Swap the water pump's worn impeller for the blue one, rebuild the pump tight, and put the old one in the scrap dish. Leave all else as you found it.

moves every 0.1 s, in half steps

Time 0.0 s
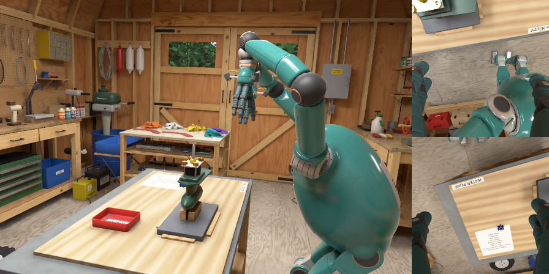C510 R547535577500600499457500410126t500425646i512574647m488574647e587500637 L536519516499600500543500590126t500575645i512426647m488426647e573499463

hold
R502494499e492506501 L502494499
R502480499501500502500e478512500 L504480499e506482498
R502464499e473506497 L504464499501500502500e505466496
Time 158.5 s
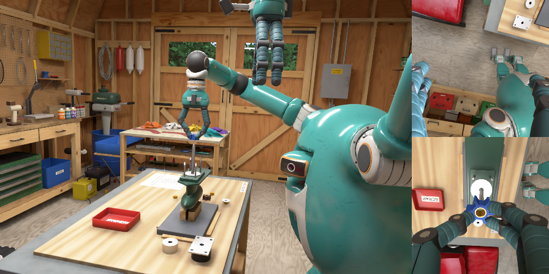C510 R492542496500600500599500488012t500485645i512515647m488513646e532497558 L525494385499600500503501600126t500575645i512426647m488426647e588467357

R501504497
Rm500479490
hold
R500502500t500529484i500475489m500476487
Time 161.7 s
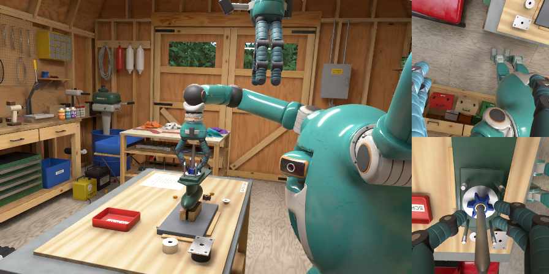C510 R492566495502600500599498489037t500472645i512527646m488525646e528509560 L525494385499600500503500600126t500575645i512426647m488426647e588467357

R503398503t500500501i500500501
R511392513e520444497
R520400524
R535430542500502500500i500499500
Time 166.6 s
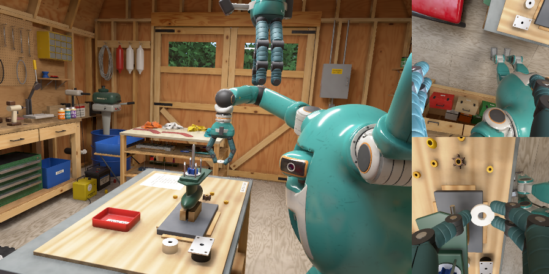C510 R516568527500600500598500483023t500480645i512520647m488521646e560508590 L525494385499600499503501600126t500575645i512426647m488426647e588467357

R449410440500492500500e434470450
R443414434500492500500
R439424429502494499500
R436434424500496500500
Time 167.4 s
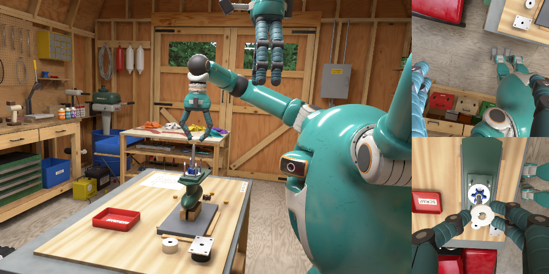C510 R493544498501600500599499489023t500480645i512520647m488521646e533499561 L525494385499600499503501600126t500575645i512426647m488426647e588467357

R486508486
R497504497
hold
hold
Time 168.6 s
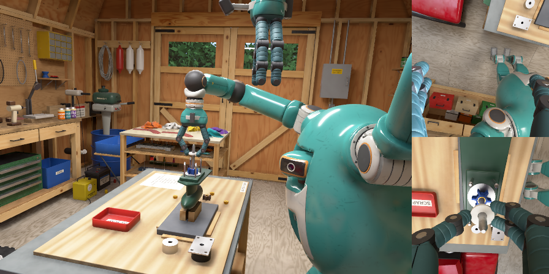C510 R492558497501600498599499489023t500480645i512520647m488521646e530505561 L525494385499600500503500600126t500575645i512426647m488426647e588467357

R500556500
R500550500
R500538500
R500524500
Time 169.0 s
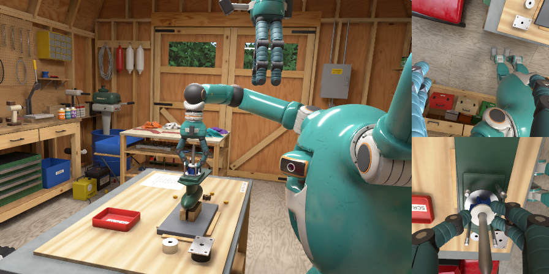C510 R492567497501600498599499489023t500480645i512520647m488521647e530509562 L525494385499600500503500600126t500575645i512426647m488426647e588467357

R499514498
hold
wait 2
R498500501t500503499i500497499m500497499
R499498503500498500500t500499500i500499500m500499500
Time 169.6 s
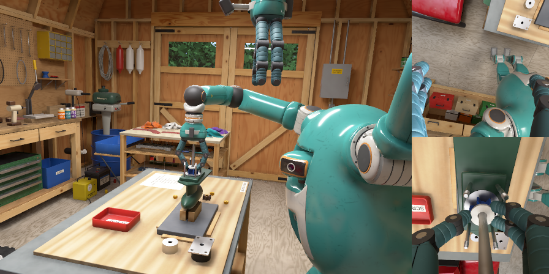C510 R492568496501600498599499489024t500480645i512521646m488521647e529510562 L525494385499600500503500600126t500575645i512426647m488426647e588467357

Rt500498500i500501500m500502500
R500496500500500500500t500497500i500503500m500503500
R500478500t500496500i500504500m500504500
R500456500t500492500i500508500m500507500
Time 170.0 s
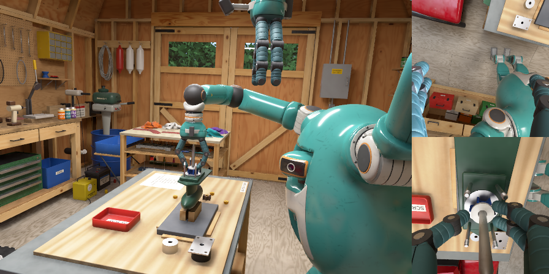C510 R492566497501600498599498489030t500477645i512524647m488524647e530509562 L525494385499600500503501600126t500575645i512426647m488426647e588467357

R504444499t500488500i500511500m500510500
R508446488
R506462455500502500500t500494500
R501484420
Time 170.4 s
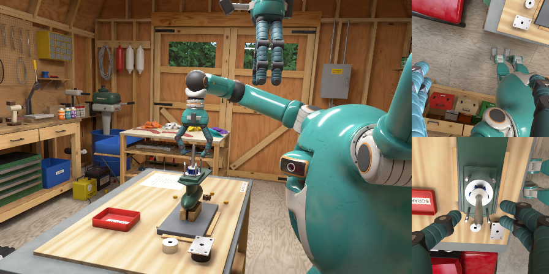C510 R493556493501600498599499489051t500466645i512534647m488533647e529504558 L526494385499600499503501600126t500575645i512426647m488426647e588467357

R495512399502504499500
R488534391502506499500
R481556396500506500500
R476570404499508503500
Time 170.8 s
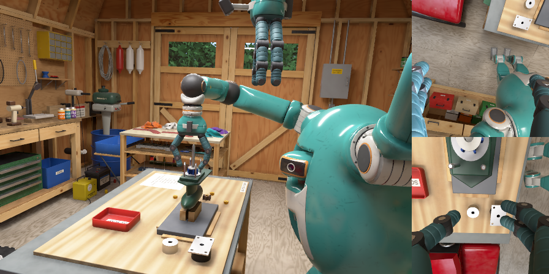C510 R491562470501600499599498485052t500465645i512534647m488534647e521507539 L525494385499600499503501600126t500575645i512426647m488426647e588467357

R475584418501508502500e475536419
R475592428501508502500e482542425
R473600440499508503500
R472606451499508503500
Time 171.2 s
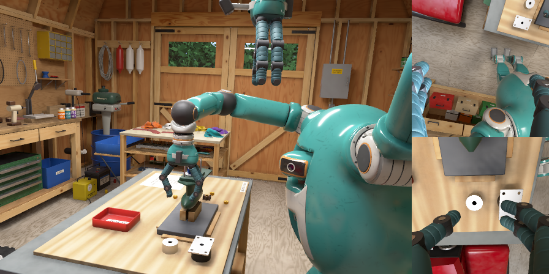C510 R486582454500600500598500479052t500465645i512534647m488534647e517516522 L526493385499600500503501600126t500575645i512426647m488426647e588467357

R474606467
R476596477
R480574486501502502500
R488550492
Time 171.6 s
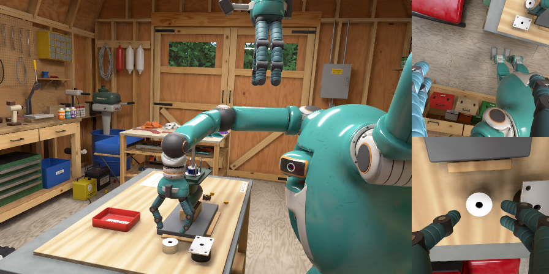C510 R481602448500600500597500477052t500465645i512534647m488534647e516529512 L525494385499600499503501600126t500575645i512426647m488426647e588467357

R495524498
R498508501498500501500
hold
hold
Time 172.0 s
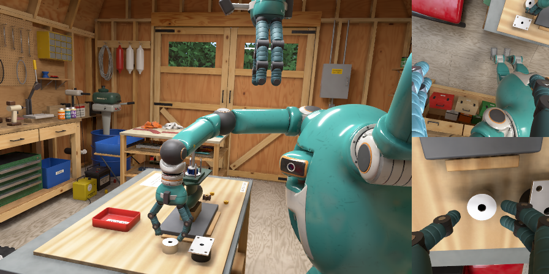C510 R480605448499600500597500477052t500465645i512534647m488534647e516531512 L525494385499600500503501600126t500575645i512426647m488426647e588467357

R500516500
R498532501
R498538501501500497500
R500532500
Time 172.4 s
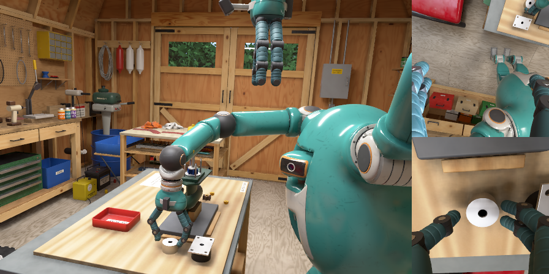C510 R480611448500600500597500477052t500465645i512534647m488534647e517534511 L525494385499600500503500600126t500575645i512426647m488426647e588467357

R502520499500500500500
hold
hold
R499500503t500504500i500496500m500496500
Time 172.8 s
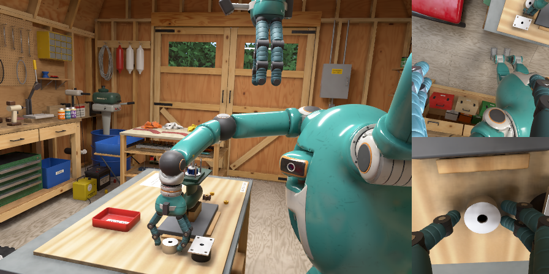C510 R480613448500600500597500477052t500465645i512534647m488534647e517536510 L526494385499600500503500600126t500575645i512426647m488426647e588467357

Rt500505500i500495500m500495500
Rt500505500i500495500m500495500
Rt500505500i500495500m500495500
Rt500505500i500495500m500495500
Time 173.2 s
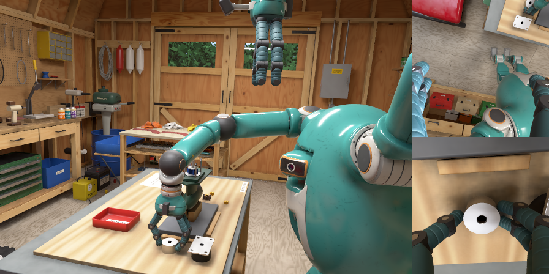C510 R480613448500600500597500477042t500470646i512529647m488529647e517536511 L525494385499600500503500600126t500575645i512426647m488426647e588467357

Rt500505500i500495500m500498500
Rt500507498i500495499m500494499
Rt500523491i500483494m500481494
Rt500531486i500476491m500475491
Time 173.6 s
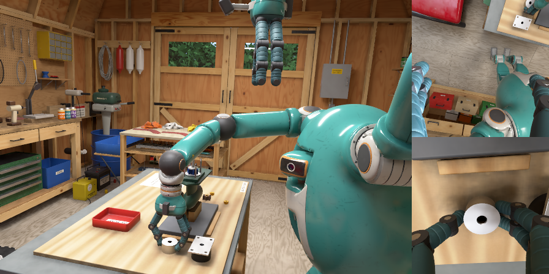C510 R480613448500600500597500477036t500473645i512526646m488528647e517536511 L525494385499600500503500600126t500575645i512426647m488426647e588467357

Ri500477492m500475491
R500500500501498502500i500477492m500474491
hold
R500498500500500500500t500529488
hold
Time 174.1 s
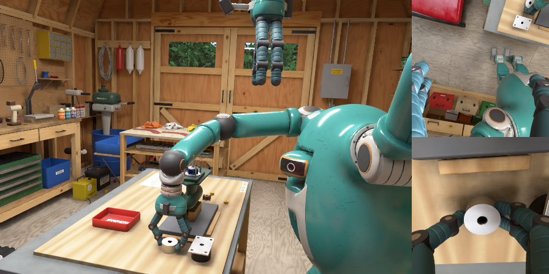C510 R480613448500600500597500477036t500474645i512526646m488528647e517535511 L525494385499600500503500600126t500575645i512426647m488426647e588467357

hold
R500482500
R501462502
R502436506
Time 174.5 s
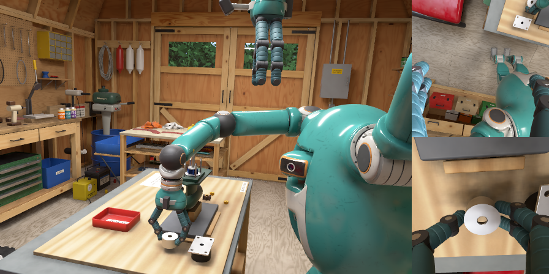C510 R480607448500600500597500477036t500474645i512526646m488528647e517533511 L525494385499600500503500600126t500575645i512426647m488426647e588467357

R505416513
R507398525
R511388534t500533485i500474491m500471489
R513388544t500536482i500471489m500468487
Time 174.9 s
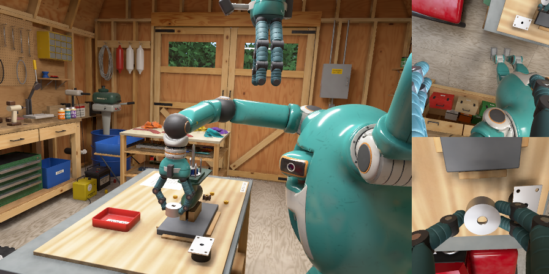C510 R481585454499600500597501477035t500474645i512526646m488528647e516521519 L525494385499600500503500600126t500575645i512426647m488426647e588467357

R516392552t500539479i500468487m500465485
R517396560
R518396564
R520402569
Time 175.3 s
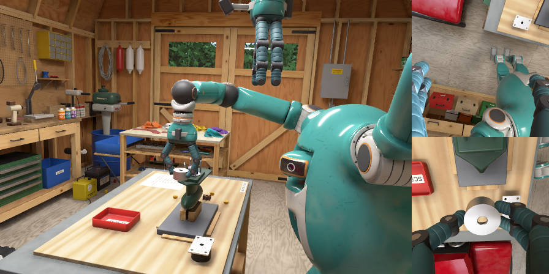C510 R485562468499600500597501477035t500475644i512526646m488528646e519508532 L525494385499600500503500600126t500575645i512426647m488426647e588467357

R520406574
R521412578
R523416581
R522430586
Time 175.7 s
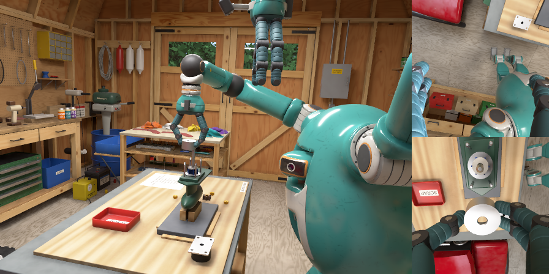C510 R489543485500600500597500477035t500475644i512526646m488528646e526499547 L525494385499600500503500600126t500575645i512426647m488426647e588467357

R522450584
R517484562
R509512535
R502516512t500537481i500470488m500466486
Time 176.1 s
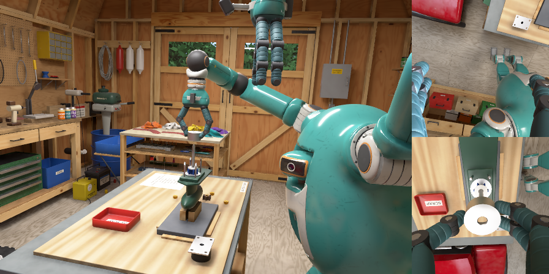C510 R492541497500600500597500477035t500475644i512526646m488528646e532497558 L525494385499600500503500600126t500575645i512426647m488426647e588467357

R501506502t500532486i500474491m500471489
Rt500528489i500477493m500474491
hold
R498504501i500477492
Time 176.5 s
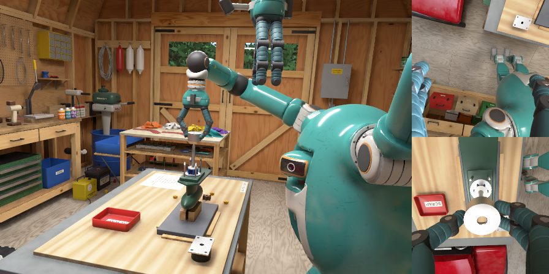C510 R492541497500600500597500477036t500474645i512526646m488528647e532498559 L526494385499600500503500600126t500575645i512426647m488426647e588467357

R498518501499500498500
R499534503499500496500
R499540503499500496500
R498538501
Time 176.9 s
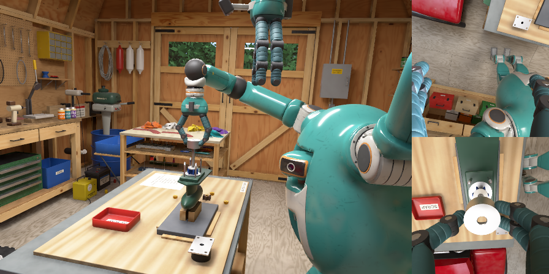C510 R492548497502600499597497477036t500474645i512526646m488528647e531501560 L525494385499600500503501600126t500575645i512426647m488426647e588467357

R500534500
R500534500e500508506
R500542500
R500550500
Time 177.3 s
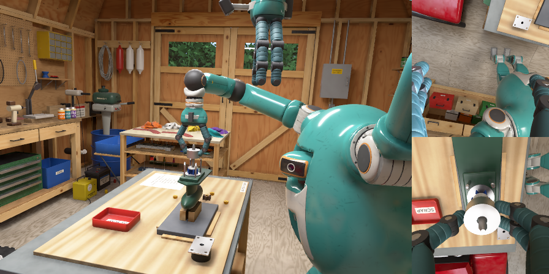C510 R492557497502600499597498477036t500474645i512526646m488528647e531504561 L525494385499600500503500600126t500575645i512426647m488426647e588467357

R498550501
R500546500
R500536500
R500528500
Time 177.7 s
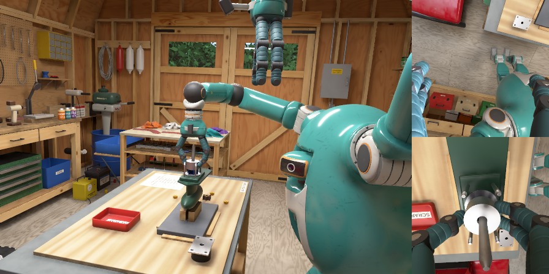C510 R492566497502600499597498477036t500474645i512526646m488528646e530508562 L525494385499600500503500600126t500575645i512426647m488426647e588467357

R500524500
R498528501t500531487i500476492m500472490
R498532501t500534484i500473490m500469488
R499534503t500538481i500470488m500466486
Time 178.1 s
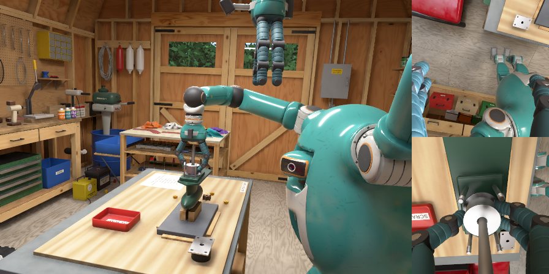C510 R492570497502600499597498477035t500474645i512525646m488527646e529510562 L526494385499600500503500600126t500575645i512426647m488426647e588467357

R499526503t500539479i500469487m500465485
hold
R498516501500500500500t500539479m500466487
hold
R498514501t500531486i500476492m500474491
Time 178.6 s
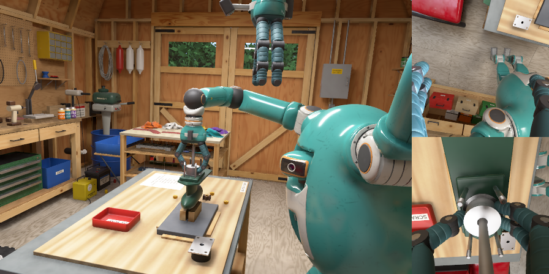C510 R492571497502600498597498477035t500475644i512525645m488528646e529511562 L526494385499600500503501600126t500575645i512426647m488426647e588467357

R498508501t500511497i500491498m500490498
R498502501502498499500t500499500i500501500m500500501
R500500500t500498500i500501500m500501500
Rt500497500i500502500m500502500
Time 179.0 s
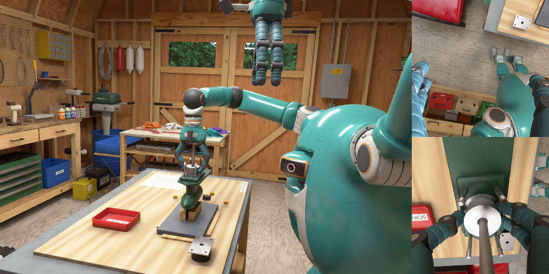C510 R492571497503600499598497478040t500472644i512528646m488530647e529511562 L525494385499600500503501600126t500575645i512426647m488426647e588467357

R500500500501502502500t500496500i500503500m500503499
R498496501t500486501i500513501m500512500
R500478500500502500500t500486501i500515500m500512500
R501454497i500511500m500509500
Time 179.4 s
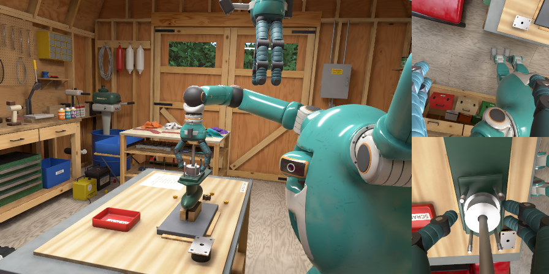C510 R492567497502600499597498476064t500459645i512540646m488541647e529510562 L525494385499600500503500600126t500575645i512426647m488426647e588467357

R502430489m500503500
R504422473m500501500
R511442444
R516476419
